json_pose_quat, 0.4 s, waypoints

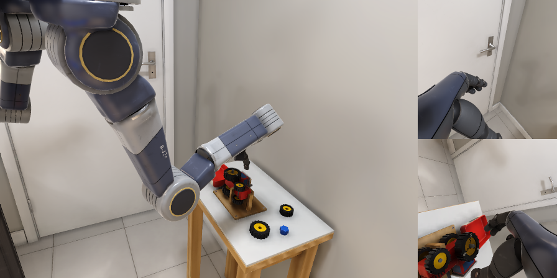R 530 -108 146, 41 9 -91, -22 98 0, 70, tips 15 4 125, 23 89 125, 7 89 126, -10 40 66, -22 39 59. L 307 420 435, 55 -35 -76, -58 -81 -5, 96, tips 15 12 123, 21 -106 124, 4 -106 125, -13 -107 122, -28 -104 102. Base. Camera -68 -589 579, 64 64 -42, 73 -68 5
{"right": {"position": [0.530, -0.108, 0.146], "rotation": [0.216, -0.107, 0.970, 0.023], "gripper": 0.070, "thumb": [0.015, 0.004, 0.125], "index": [0.023, 0.089, 0.125], "middle": [0.007, 0.089, 0.126], "ring": [-0.010, 0.040, 0.066], "little": [-0.022, 0.039, 0.059]}, "left": {"position": [0.307, 0.420, 0.435], "rotation": [0.085, 0.890, -0.295, 0.337], "gripper": 0.096, "thumb": [0.015, 0.012, 0.123], "index": [0.021, -0.106, 0.124], "middle": [0.004, -0.106, 0.125], "ring": [-0.013, -0.107, 0.122], "little": [-0.028, -0.104, 0.102]}, "base": [0.000, 0.000, 0.000]}

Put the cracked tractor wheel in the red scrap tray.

{"right": {"position": [0.530, -0.106, 0.143], "rotation": [0.220, -0.110, 0.969, 0.025], "gripper": 0.069, "little": [-0.021, 0.039, 0.059]}}
